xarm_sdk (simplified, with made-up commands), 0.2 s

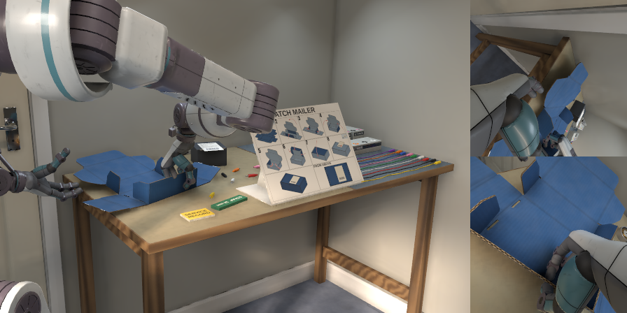R 745 -201 5, -18 -37 -91, 43 81 -41, 1, tips 27 35 135, 30 57 130, 8 56 79. L 619 116 95, 57 -78 27, -58 -15 80, 119, tips 21 36 139, 30 -150 140, 6 -151 141. Base. Camera -805 -580 557, 96 13 -26, 14 -99 1
right.set_servo_cartesian([744.9, -200.5, 5.4, -155.8, 0.9, 152.4])
right.set_gripper_position(5)
right.move_thumb(26.7, 35.5, 135.4)
right.move_index(30.0, 57.4, 129.9)
right.move_middle(8.4, 55.7, 79.1)
left.set_servo_cartesian([619.2, 116.2, 95.4, 71.5, -32.2, 46.4])
left.set_gripper_position(850)
left.move_thumb(21.4, 35.6, 139.2)
left.move_index(30.2, -149.9, 139.7)
left.move_middle(5.8, -150.8, 140.6)
base.move(0.0, 0.0, 0.0)

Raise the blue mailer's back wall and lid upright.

right.set_servo_cartesian([740.9, -205.5, -7.6, -154.1, 0.5, 153.3])
right.set_gripper_position(0)
right.move_thumb(25.8, 47.8, 128.3)
right.move_index(30.0, 53.7, 129.1)
right.move_middle(8.5, 55.8, 79.1)
left.set_servo_cartesian([627.9, 126.4, 94.8, 70.6, -28.5, 46.9])
left.move_thumb(21.4, 35.5, 139.3)
left.move_index(31.1, -149.5, 139.7)
left.move_middle(5.8, -151.4, 140.6)
base.move(0.1, 0.0, 0.0)
